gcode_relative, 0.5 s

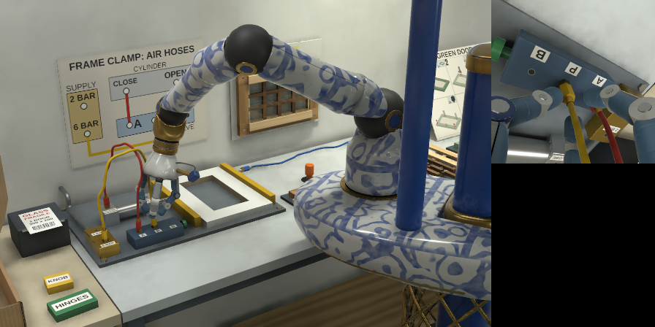R 544 197 887, 12 24 -96, 45 85 27, 24, tips 0 -20 146, 17 10 146, -17 10 147. Base. Camera -359 1292 1587, 47 -80 -38, -87 -50 -2

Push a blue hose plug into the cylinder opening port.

G91 G1 X-8.0 Y-14.3 Z10.1 A1.7 B-0.2 C-3.7 S23.9
